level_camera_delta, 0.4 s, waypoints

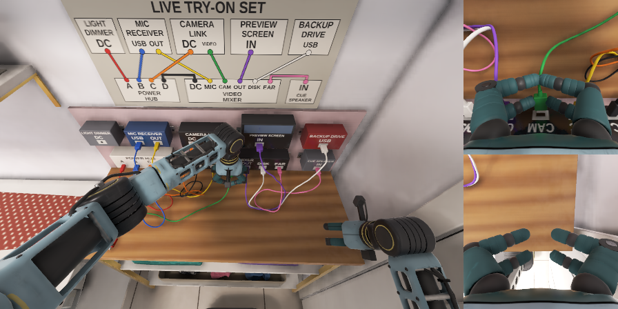R 316 585 208, 1 94 35, 100 0 -2, 26, tips 19 -21 110, 19 21 109, -19 21 109, -19 -21 109. L -8 601 401, 1 100 5, -100 0 4, 0, tips 19 4 109, 19 -8 110, -19 -15 108, -19 15 108. Base. Head 0 49. Camera 670, 0 75 66, 100 0 0

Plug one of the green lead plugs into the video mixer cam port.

R499500500500500500501t500500500i500500500m500501500r500500500 L500500512500501500500t500490491i500516485m500515488r500486489 B500499500
